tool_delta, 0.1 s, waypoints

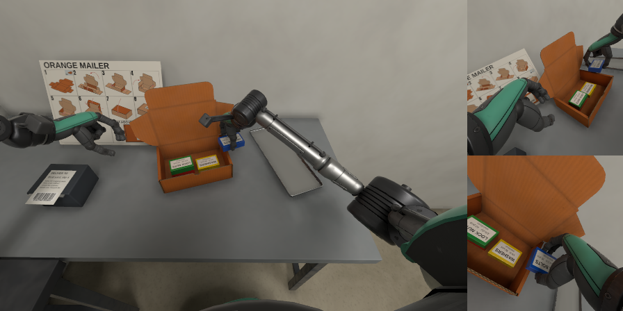R -10 458 488, 0 100 1, -33 -1 94, 45, tips 15 18 124, 24 77 125, 6 79 125, -10 43 56, -22 42 51. L -309 375 384, 37 92 13, -20 21 -96, 32, tips 15 -23 125, 24 -70 125, 6 -71 125, -10 -40 66, -22 -39 59. Base. Head -16 46. Camera 1415, 1 74 68, 100 -1 0

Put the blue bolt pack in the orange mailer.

R576508501500500504486t502519496i499488498m500492498r500499500l500500500 L500500500500500500501t499500499i500500500m499500500r500500500l500500500 B500500500 E501500
